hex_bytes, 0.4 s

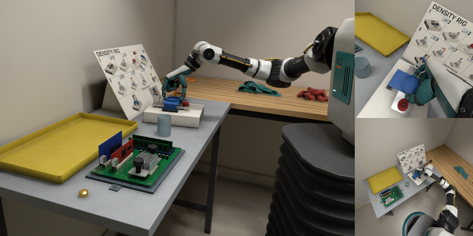R -4 305 1123, -4 97 -25, -98 1 19, 34, tips 15 13 124, 15 79 126, 6 45 63, -10 43 56, -22 42 51. Base. Camera 396, 1 33 94, 100 -4 0

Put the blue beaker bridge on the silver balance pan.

7FF7FE80F8008008009667F16E881F7EC920826800800800800800800800800800800800800
